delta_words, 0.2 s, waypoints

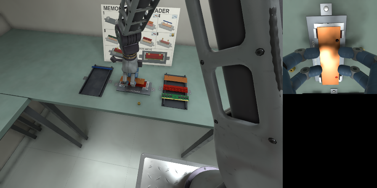R -49 501 448, -1 100 -1, 17 1 98, 29, tips 18 -24 130, 18 22 130, -18 22 130, -18 -22 130. Camera 546, 0 81 59, 100 0 0

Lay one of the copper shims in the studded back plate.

R right 10 down 6 away 2 tipaway 0 close 15t500502499i500496499m500496498r500505498
